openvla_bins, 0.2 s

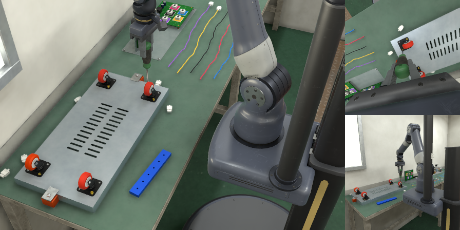R -87 -214 1457, 0 71 70, -50 61 -62, 31. Base. Camera 1049, 0 -71 -70

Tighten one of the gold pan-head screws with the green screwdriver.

128 128 128 128 128 128 49 128 128 128
